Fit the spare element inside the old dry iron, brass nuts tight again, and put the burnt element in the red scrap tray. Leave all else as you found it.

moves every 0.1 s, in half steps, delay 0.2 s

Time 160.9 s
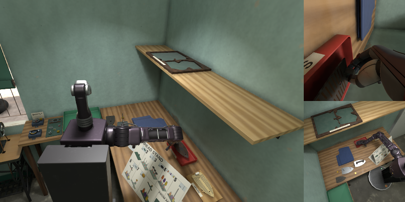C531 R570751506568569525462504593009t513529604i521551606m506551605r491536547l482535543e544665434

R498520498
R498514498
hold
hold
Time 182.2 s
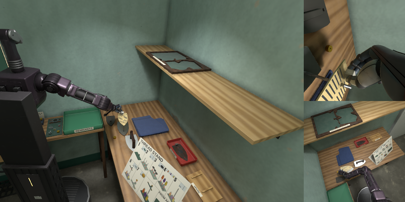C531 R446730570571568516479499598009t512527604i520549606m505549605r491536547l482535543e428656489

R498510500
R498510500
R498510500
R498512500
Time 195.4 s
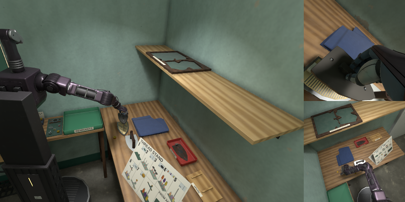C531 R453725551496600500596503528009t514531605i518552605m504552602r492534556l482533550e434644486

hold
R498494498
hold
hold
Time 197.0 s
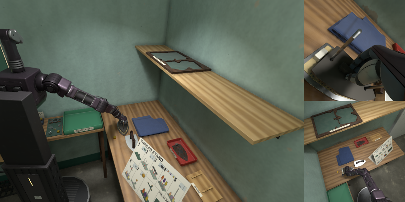C531 R453750551496600500596504528009t514531605i518552605m504552602r492534556l482533550e423663492

hold
hold
hold
hold
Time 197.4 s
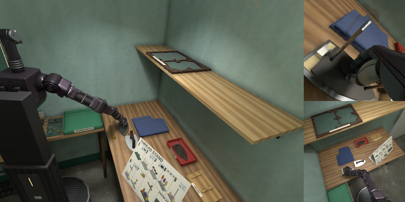C531 R453752551496600500596503528009t514531605i518552605m504552602r492534556l482533550e421664492

R498498498t501516494i500492497m500494497
Rt500505498i500497499m500498499
Rt500499500i500501500m500501500
Rt500497500i499503500m500503500
Rt500495500i499505500m500505500
Rt499479499i500517500m500519502
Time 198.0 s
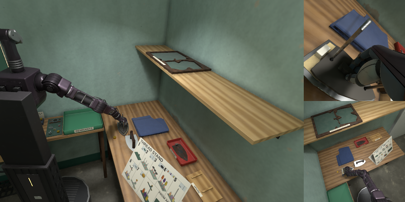C531 R453752551497600500596503528012t514529605i518554605m504553603r492534556l482533550e421664493

Rt499481499i501514500m501516502
Rt499487499i502509500m501509502
hold
hold
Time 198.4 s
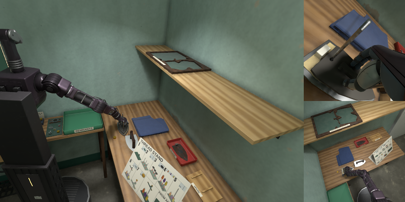C531 R453752551497600500596503528045t513511605i518568605m504569605r492534556l482533550e421664493

R498496500m501500500
R498478500
R498458500
R500438498e540452481
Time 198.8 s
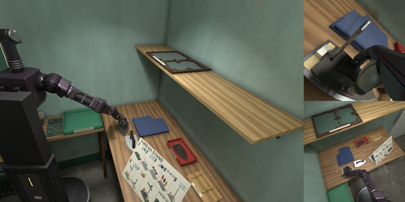C531 R452751551497600500596503528047t513510604i519569605m505569605r492534556l482533550e422664492

R500424498
R498418498
R498416498
R498416498
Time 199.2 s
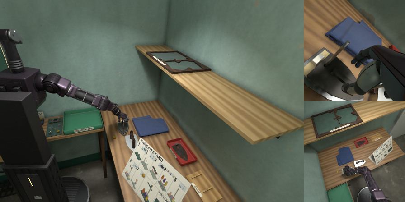C531 R453737551497600500596503528047t513510604i519569605m506569605r492534556l482533550e430653488

R501416494502500498500
R510428465504500483500
R518442433508502467500
R523466409511504456500
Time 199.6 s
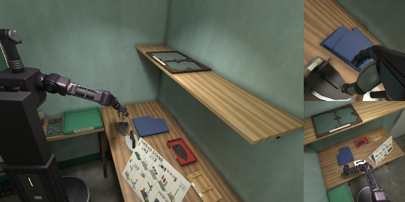C531 R454722549501600502596498528047t513510604i519569605m506569605r492534556l482533550e436641484

R528488396512504450500
R532514394512504448500
R527532404512502452500
R509536437510500467500e483564456
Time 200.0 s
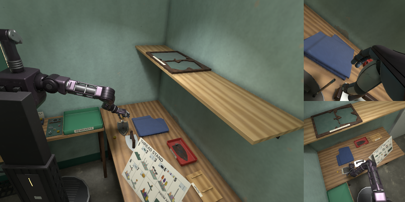C531 R460718530532594509591466524047t513510604i519569605m506569605r492534556l482533550e439634478

R505522459505500477500e477568428
R512510464502504484500e475560420
R516504464502504484500e474548431
R511506471502502486500e476538450
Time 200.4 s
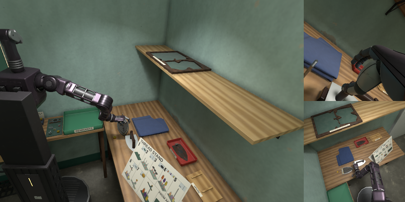C531 R464723519549586513583449522047t513510604i519569605m506569605r492534556l482533550e435646467

R509508473503502488500e477532462
R507510477503502488500e480528470
R505510477503500488500e481526476
R510518463506500479500e468542468
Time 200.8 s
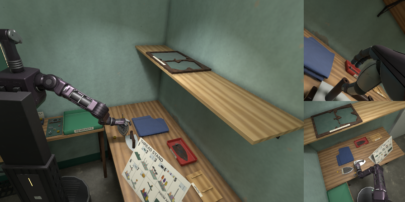C531 R466724513557581514579442520047t513510604i519569605m506569605r492534556l482533550e431652458

R519528437508502467500e442566452
R520538429510504465500e426580454
R513536442508502469500e432570474
R506528467504500479500e453548493
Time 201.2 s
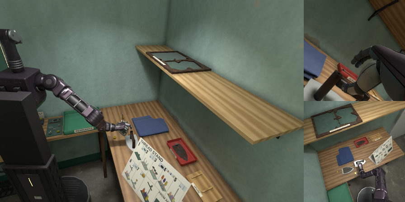C531 R470729503571569517567427515047t513510604i519569605m506569605r492534556l482533550e421663450

hold
hold
R498498502
hold
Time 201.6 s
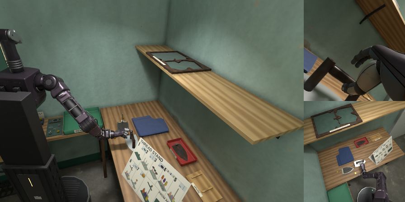C531 R472732499577562518560421514047t513510604i519569605m506569605r492534556l482533550e415669449

R500500502
R513510505e489514509
R525520507e480526518
R529526509e477530525
R527524509e481528528
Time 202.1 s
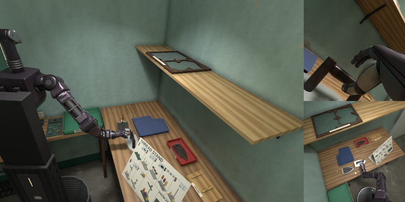C531 R474734499577562518560421514047t513510604i519569605m506569605r492534556l482533550e413672451

R523520507e485522530
R517514506e491514529
R508508503e496508521
Re499504510
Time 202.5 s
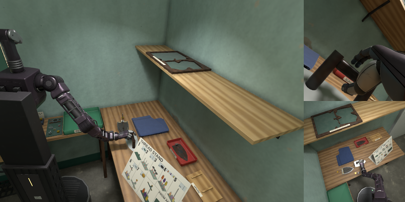C531 R480739501577562518560421514047t513510604i519569605m506569605r492534556l482533550e410676456

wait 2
Rt502514500i498492500m498491500
Rt501518500i500494501m497493501
Rt502519500i500489499m498489498
Rt502519498i500488498m500488497
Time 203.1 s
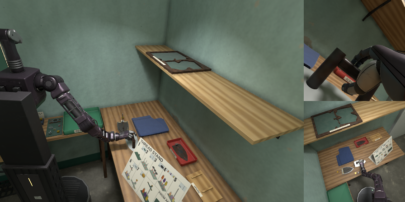C531 R480739501577562518560421514037t513516605i518565605m504565605r492534556l482533550e410676457

Rt503520496i499488498m500488497
Rt502524493i499489498m500489497
Rt502525492i499488497m500488495
Rt500525490m501488494
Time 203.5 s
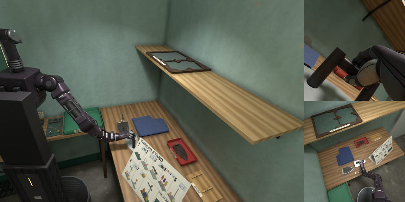C531 R480739501576562518560422514016t515528605i519557605m503555604r492534556l482533550e410676458

Rt499525490m501488494
hold
Rt499524490
hold
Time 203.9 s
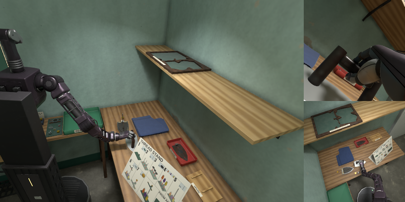C531 R480739501577562518560421514011t514532605i519557605m503553604r492534555l482533550e410676458

hold
hold
hold
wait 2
R496480502
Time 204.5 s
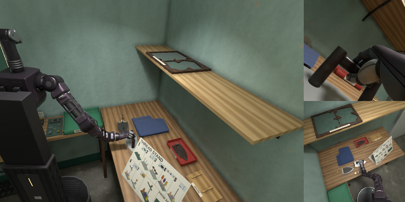C531 R480739501577562518560421514011t513532605i519557605m503554604r492534555l482533550e410676458

R496462504
R493444509
R488436516e513474456
R481418528500502500500e503480453
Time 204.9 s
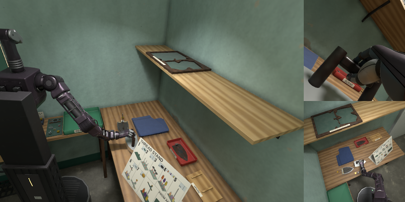C531 R480733502576562517560422514011t513532605i519557605m503554604r492534555l482533550e413673453

R476404539e488490453
R475394545e486496463
R474392549502500498500e481504476
R471400558502502498500e477518497
